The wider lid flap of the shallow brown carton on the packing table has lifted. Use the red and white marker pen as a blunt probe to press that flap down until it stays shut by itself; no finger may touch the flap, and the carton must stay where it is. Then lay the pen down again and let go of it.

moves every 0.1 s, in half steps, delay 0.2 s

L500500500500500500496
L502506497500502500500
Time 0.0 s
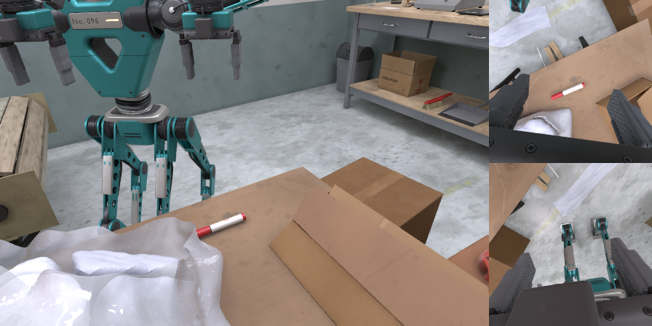C532 R398545407500600500401500515094e331501434 L482550423500600500599500485094e528504480

L504516493499508502486
L506534485497516501500
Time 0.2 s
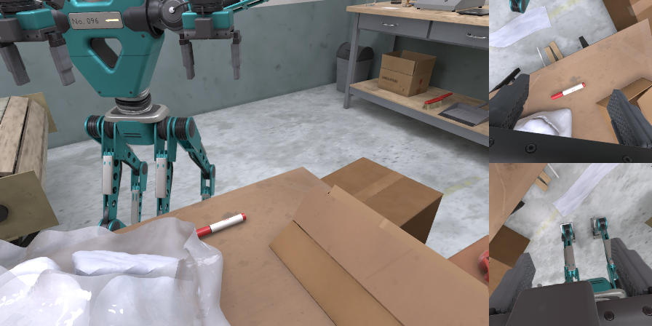C532 R398545407500600500401500515094e331501434 L482551423500600500599500484090e528505480

L509552475496524502488
L512566470496530502500
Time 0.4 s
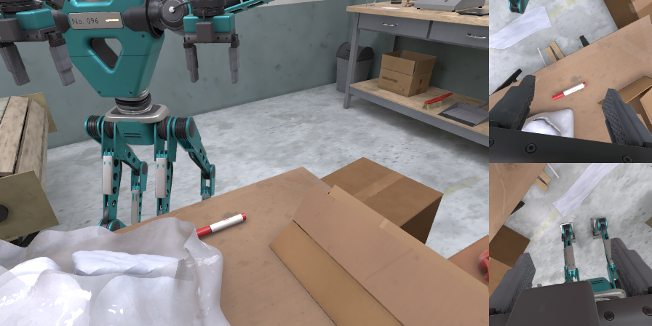C532 R398545407500600500401500515094e331501434 L483554421499600499598500479080e528507479

L512570467496532502488
L508570466496534502500
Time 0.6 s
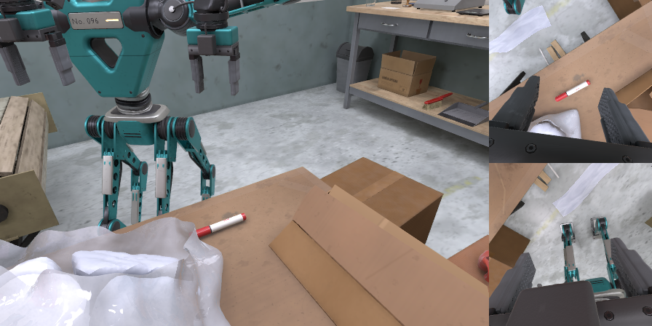C532 R398545407500600500401500515094e331501434 L484562418498600498595501468069e529511478

L507570463496534502488
L508572461494532503500
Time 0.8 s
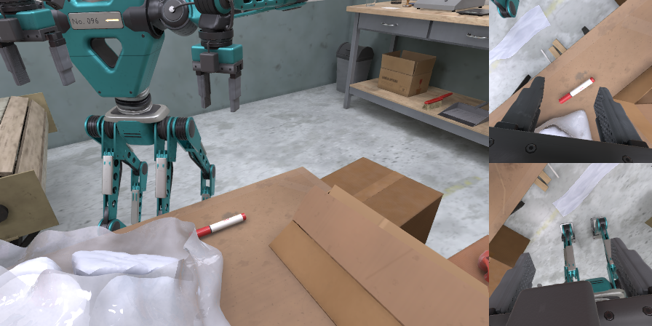C532 R398545407500600500401500515094e331501434 L485570414496600497590502455059e529515476

L507572460494532503489
L505570459495534501500
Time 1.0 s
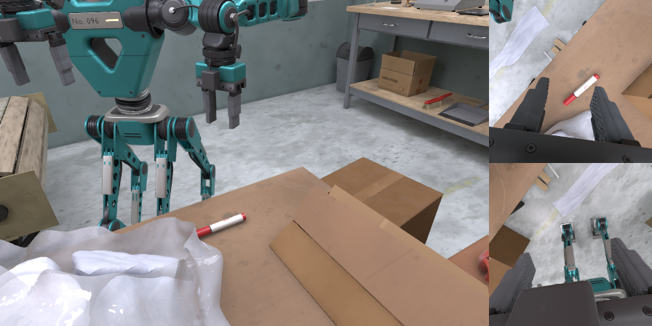C532 R398545407500600500401500515094e331501434 L486578410495600496583502445049e529521473

L503570458496532502500
L503570458496532502500
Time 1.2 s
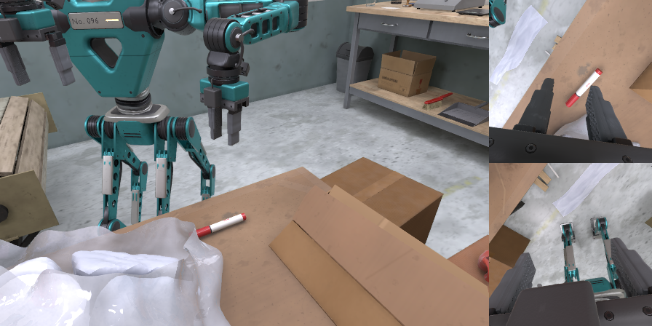C532 R398545407500600500401500515094e331501434 L487586405493600495575502434040e529530471

L503570458495534501500
L503566458495532501500
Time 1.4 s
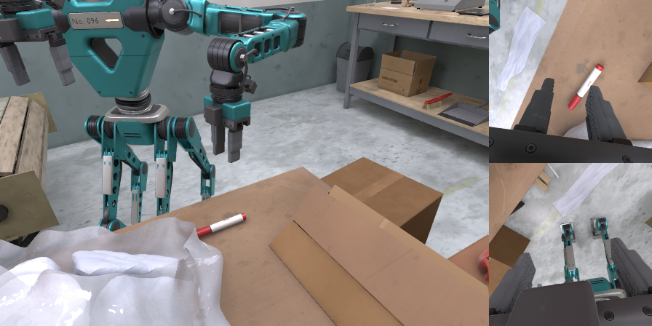C532 R398545407500600500401500515094e331501434 L487594400491599495566502425040e527539468

L503558463496526502500
L501544473496520502500
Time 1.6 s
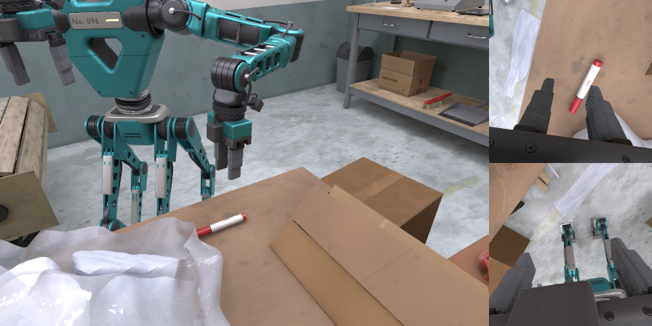C532 R398545407500600500401500515094e331501434 L487601396490599494556501417040e525546465

L500528484497514501500
L500514491
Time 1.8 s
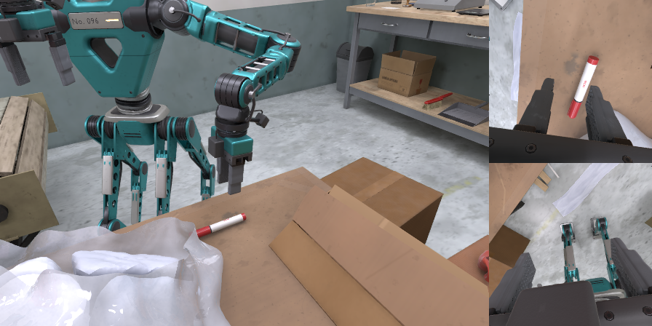C532 R398545407500600500401500515094e331501434 L488606393488599494549501413040e523550464

L500504496498502499500
hold
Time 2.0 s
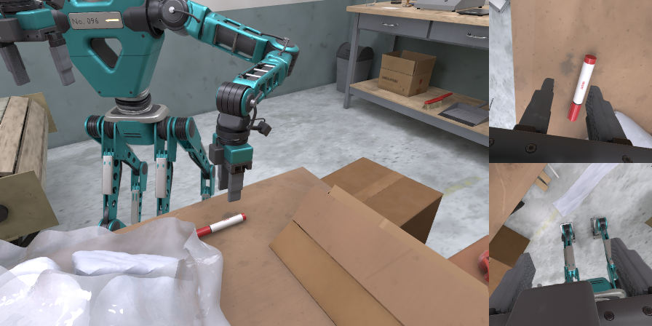C532 R398545407500600500401500515094e331501434 L488608391488599494547501412040e522551463

hold
L501502498
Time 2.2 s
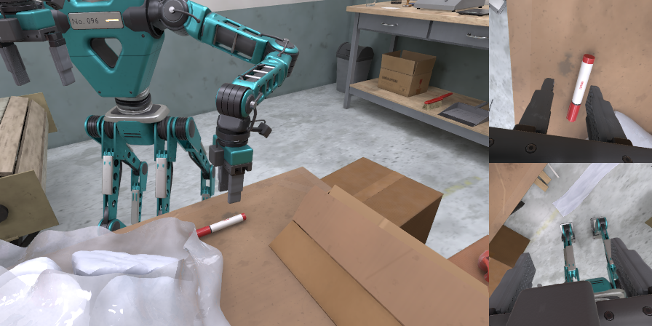C532 R398545407500600500401500515094e331501434 L487608391488599494546500411040e522551463

L503514490
L504528481
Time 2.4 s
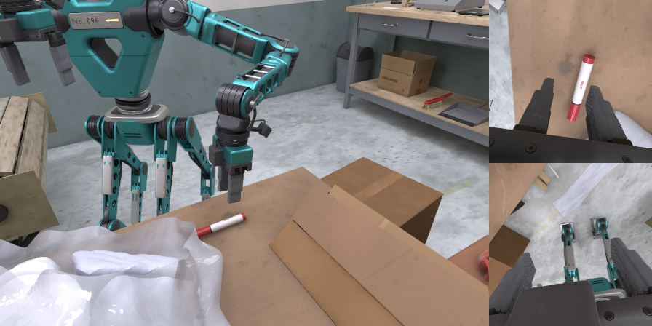C532 R398545407500600500401500515094e331501434 L488608391488599494547500412040e522551463

L503544479
L505554480
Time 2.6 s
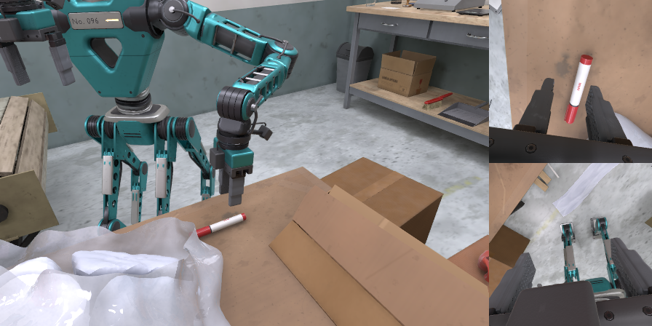C532 R398545407500600500401500515094e331501434 L488611389488599494547500412040e520554462

L503548486
L501536494
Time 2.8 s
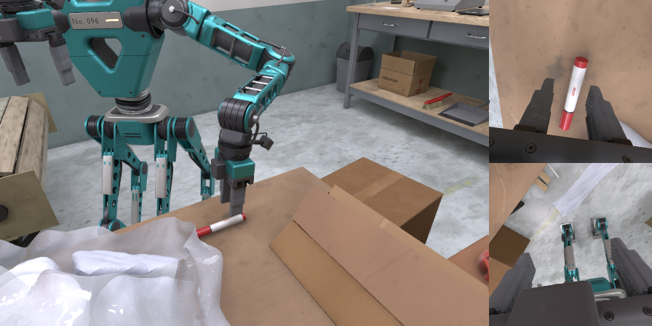C532 R398545407500600500401500515094e331501434 L489617387488599494547500412040e518557460

L501522498
L502512501
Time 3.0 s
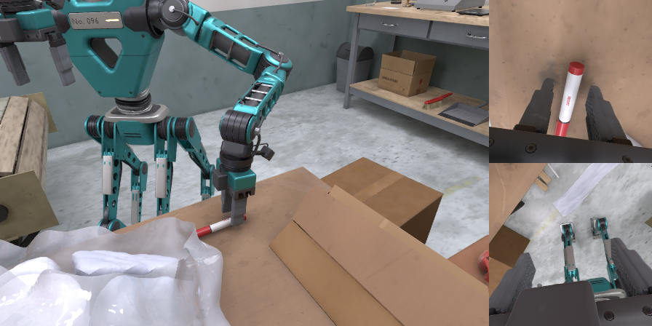C532 R398545407500600500401500515094e331501434 L489622386488599494547500412040e517559460

hold
L500502500
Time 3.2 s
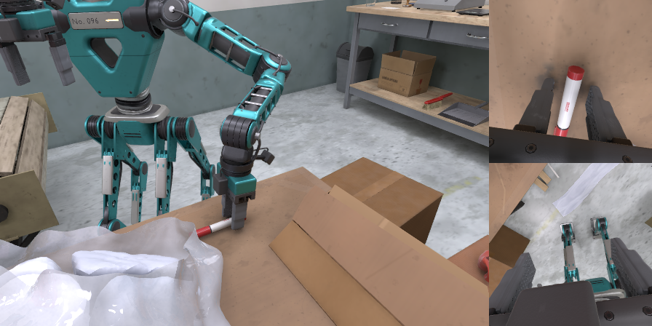C532 R398545407500600500401500515094e331501434 L489623386488599494547500412040e517560460

L500500500500500500460
hold
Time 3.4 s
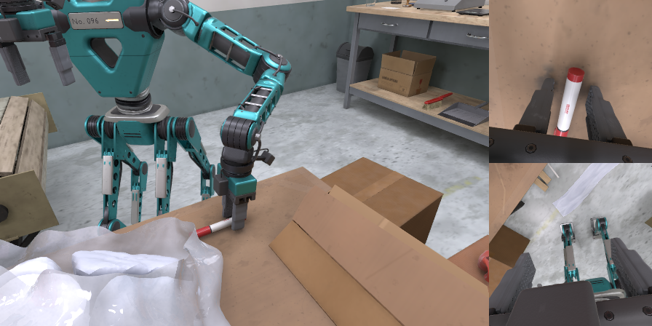C532 R398545407500600500401500515094e331501434 L489623386488599494547500412040e517560460

hold
hold
hold
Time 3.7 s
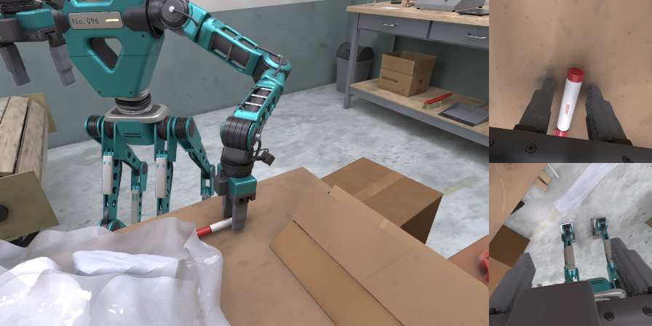C532 R398545407500600500401500515094e331501434 L489623386488599494547500412033e517560460

hold
hold
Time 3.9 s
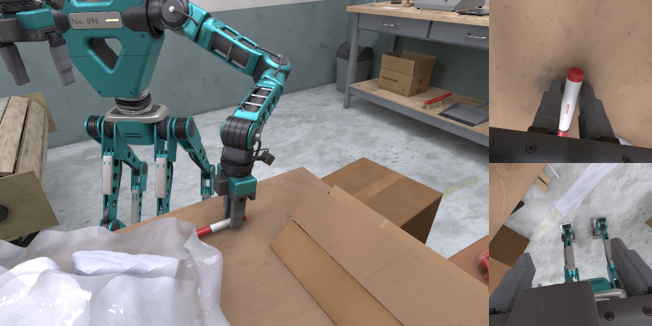C532 R398545407500600500401500515094e331501434 L489623386488599494547500412017e517560460

hold
hold
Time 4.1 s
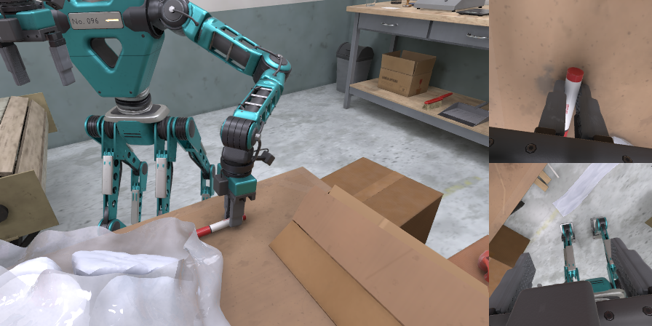C532 R398545407500600500401500515094e331501434 L489623386488599494547500412016e517560460

hold
L503482499500502500500
L509460496500504496500
L521432487502508485500
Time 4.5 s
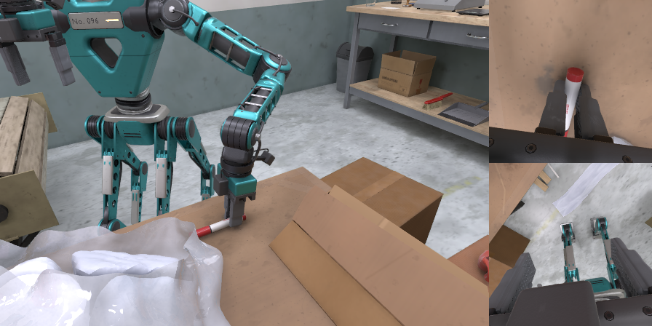C532 R398545407500600500401500515094e331501434 L489622386488599494546500411016e517559460

L534412480504512477500
L548404477506516473500
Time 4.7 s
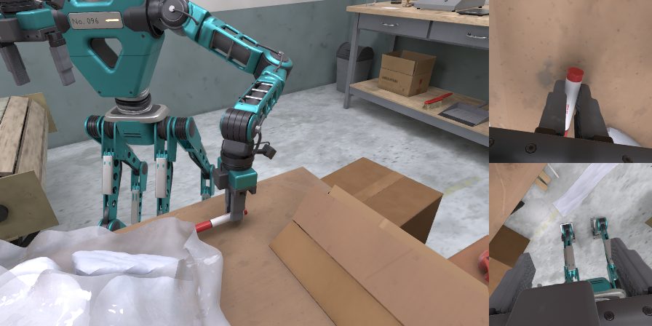C532 R398545407500600500401500515094e331501434 L491615385493600494543498410016e518556458

L559410474505516471500
L566416469505516471500
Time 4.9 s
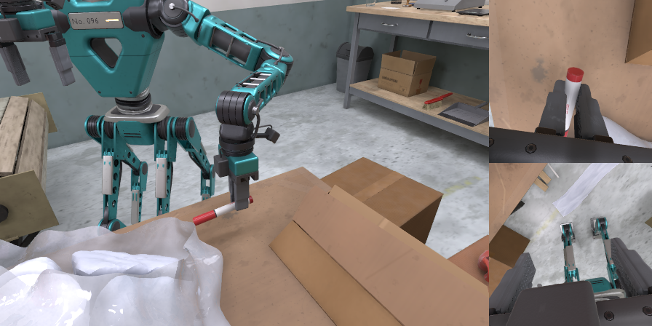C532 R398545407500600500401500515094e331501434 L497604382503600497538496407016e517553454

L572422467506518469500
L578428464505518466500
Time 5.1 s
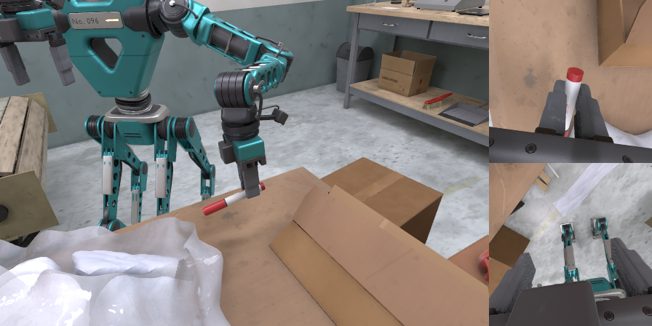C532 R398545407500600500401500515094e331501434 L504594379514599498531494405016e516550450

L584434462504518465500
L585442461504518468500
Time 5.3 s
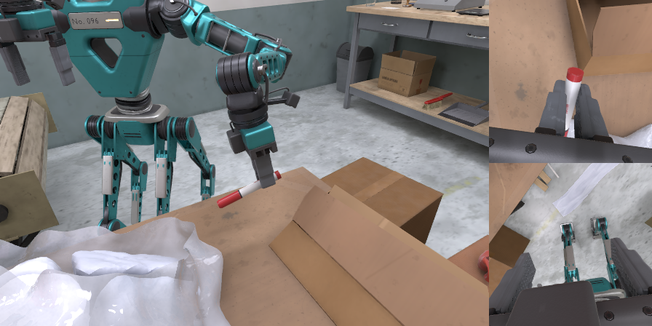C532 R398545407500600500401500515094e331501434 L513586375526597499524493403016e515547446

L583452460504518468500
L583460460504520465500
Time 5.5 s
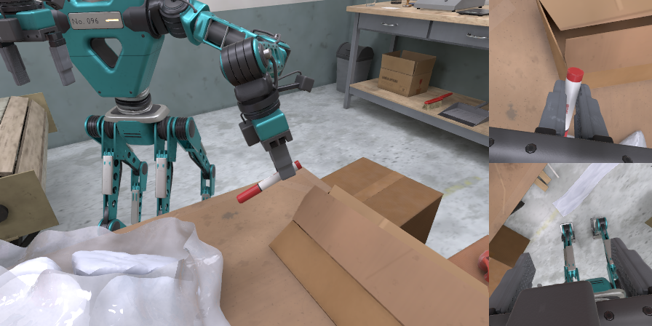C532 R398545407500600500401500515094e331501434 L522579371537593499516492402016e513544443

L581464459504520465500
L578470460504520468500
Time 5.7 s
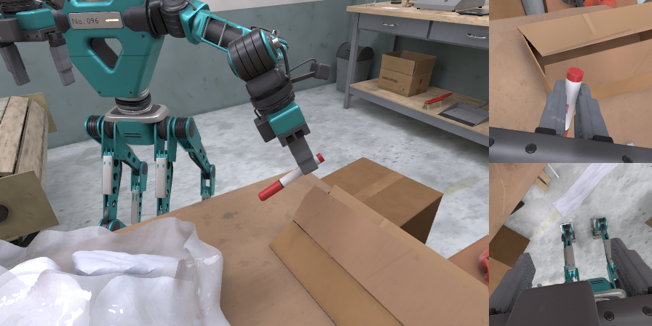C532 R398545407500600500401500515094e331501434 L531575367549587498508493401016e512541440

L578478460504520468500
L575486462503518467500
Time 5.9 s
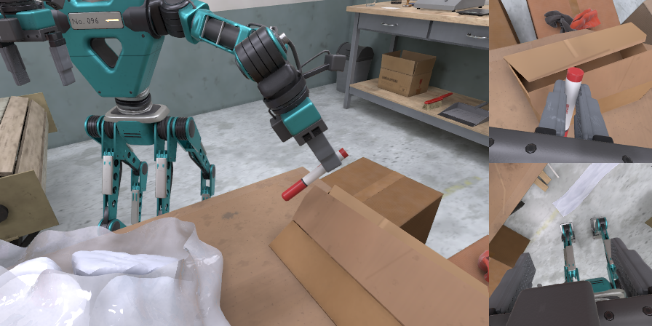C532 R398545407500600500401500515094e331501434 L540571363559581496500495400016e510539437

L566490464502518469500
L548496472502514476500
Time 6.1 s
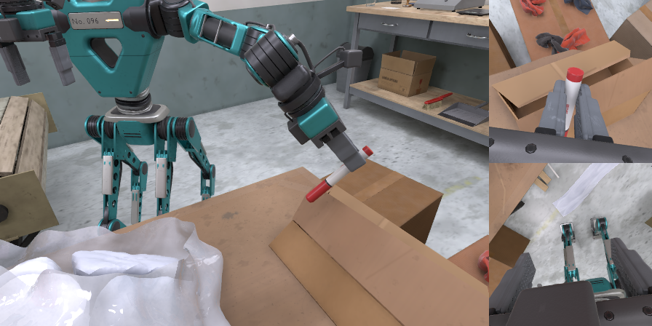C532 R398545407500600500401500515094e331501434 L549569359568573493493497400016e508538435

L530500483502510485500
L512502491
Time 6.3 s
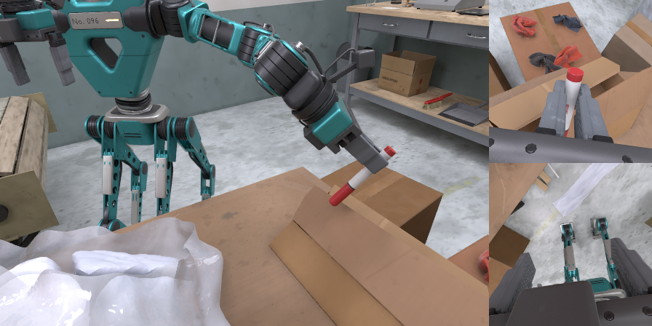C532 R398545407500600500401500515094e331501434 L554568356574566491488500401016e507538434

hold
hold
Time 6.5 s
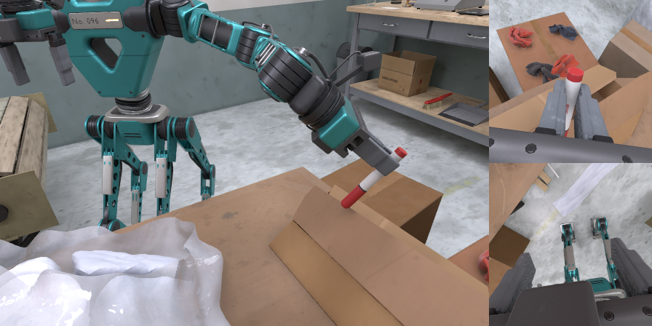C532 R398545407500600500401500515094e331501434 L556568355576564489485500401016e507538434

hold
hold
L500502500
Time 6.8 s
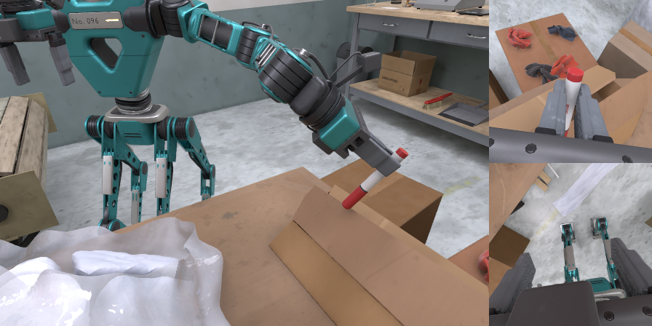C532 R398545407500600500401500515094e331501434 L556568355576564489485500401016e507538434

L501502498
hold
hold
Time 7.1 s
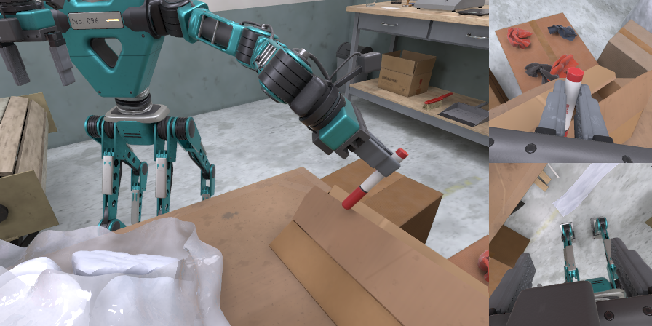C532 R398545407500600500401500515094e331501434 L556569355576564489485500401016e506538434

hold
L503514502
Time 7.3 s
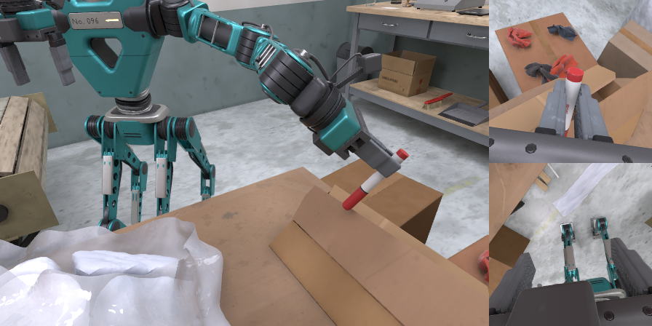C532 R398545407500600500401500515094e331501434 L556569354576564489485500401016e506538434

L509532505
L516550509
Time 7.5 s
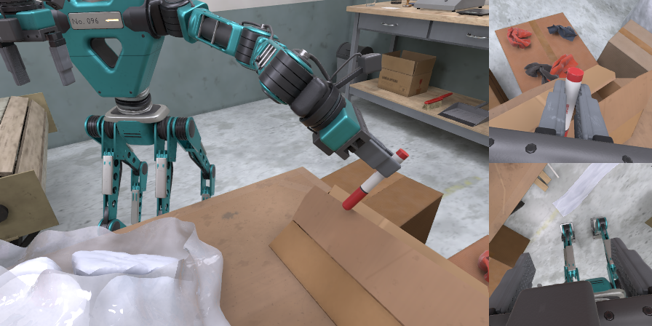C532 R398545407500600500401500515094e331501434 L556570354576564489485500401016e506539434

L517560510
L516556509
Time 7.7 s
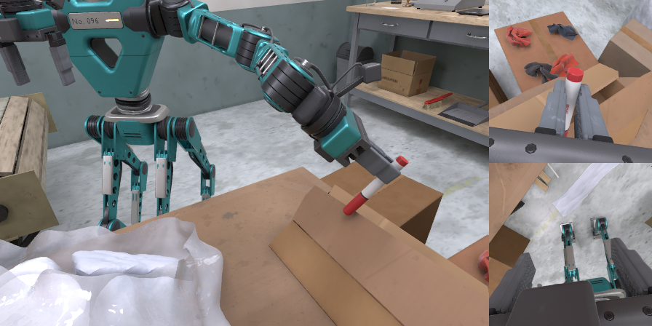C532 R398545407500600500401500515094e331501434 L558575355576564489485500401016e507541435

L512544507
L509530505
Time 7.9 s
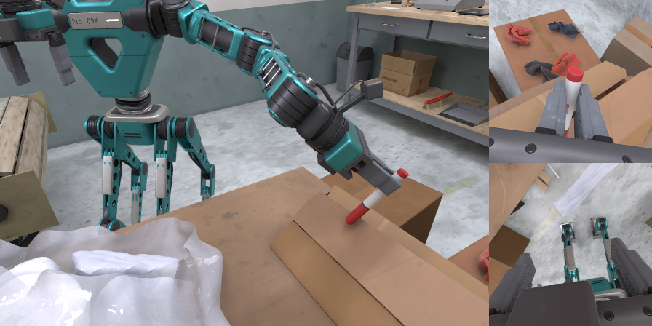C532 R398545407500600500401500515094e331501434 L560582356576564489485500401016e507543435

L503520502
L502514501
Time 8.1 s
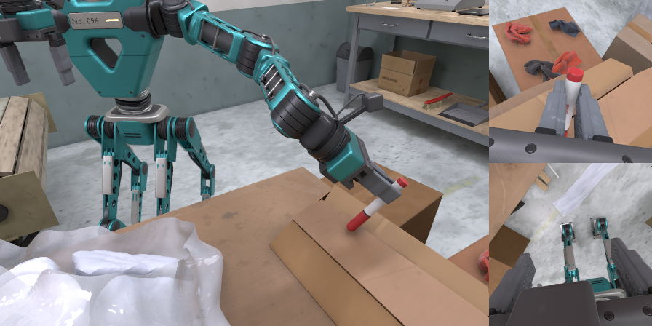C532 R398545407500600500401500515094e331501434 L561585357576564489485500401016e507544436

L502510501
L502510501
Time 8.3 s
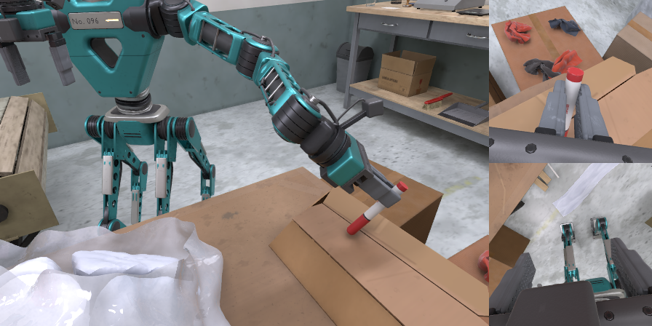C532 R398545407500600500401500515094e331501434 L561586357576565488485500401016e506545436

hold
hold
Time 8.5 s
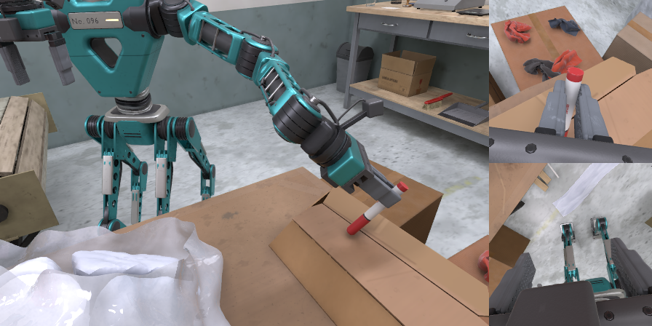C532 R398545407500600500401500515094e331501434 L561586357576564488485499401016e506545436

L499496502502500501500
L495482504500498504500
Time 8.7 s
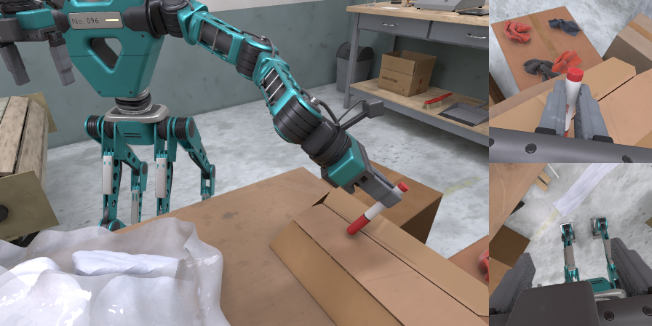C532 R398545407500600500401500515094e331501434 L561587357576564488485499401016e506545436

L481468512497492514500
L460466521496486523500
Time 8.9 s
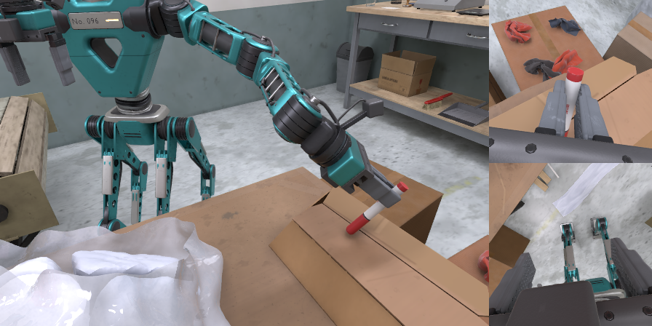C532 R398545406500600500401500515094e331501434 L561585357575565489486499401016e507544436

L443480527498484529500
L432496530497482530500
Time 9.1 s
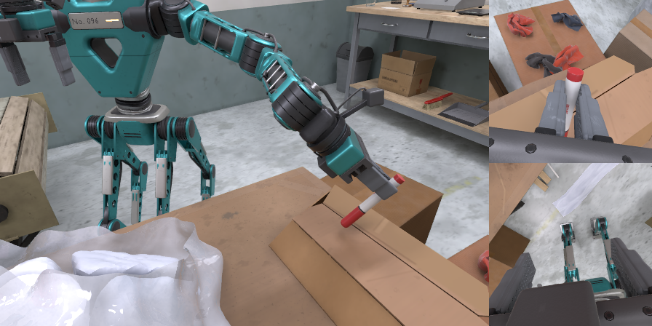C532 R398545407500600500401500515094e331501434 L557581360569571491491496400016e509543438

L426508534497482530500e517498519
L421518533496482532500
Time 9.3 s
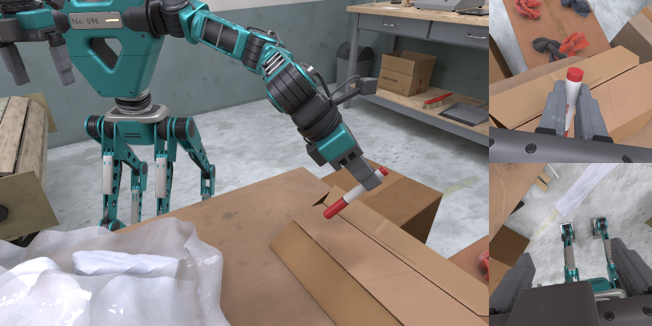C532 R398545407500600500401500515094e331501434 L549581363561579494498494400016e511543440

L421524533496482532500
L418528534496482532500
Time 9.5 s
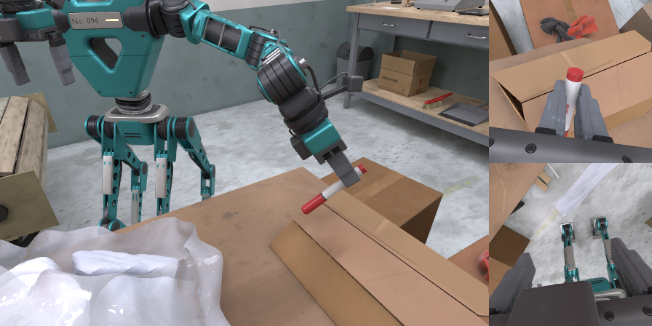C532 R398545407500600500401500515094e331500434 L541582367552585496505492400016e513543442

L417534533496482532500
L414538534496482532500
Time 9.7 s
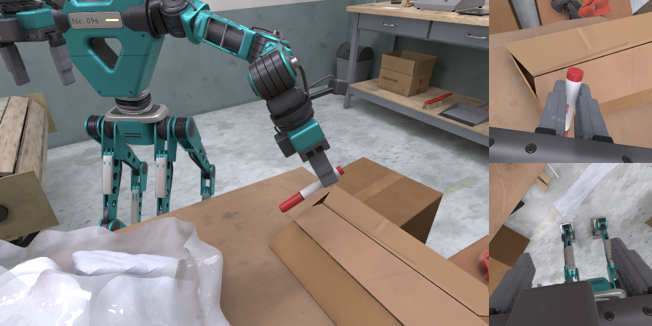C532 R398545407500600500401500515094e331501434 L532585370542591498513491401016e514544445

L414544534497482530500
L412550533496482532500
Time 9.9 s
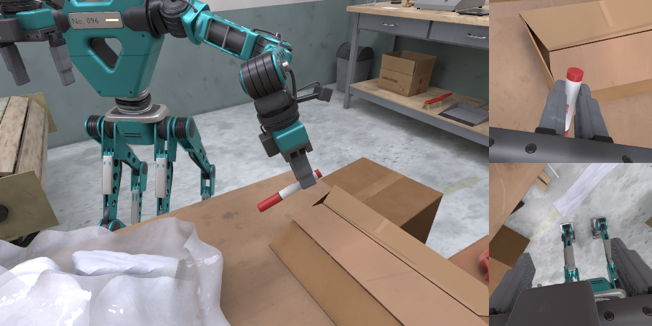C532 R398545407500600500401500515094e331501434 L522589374531595498520491402016e516546447

L412554533496482532500
L415560532497482530500
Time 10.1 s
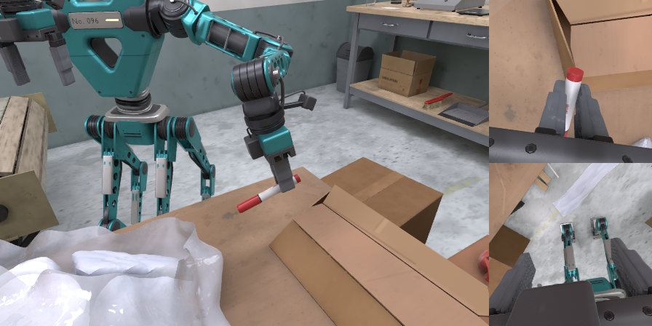C532 R398545407500600500401500515094e331501434 L513595377520598498528492404016e517548450

L421568529497484530500
L428572526495486529500e507518527
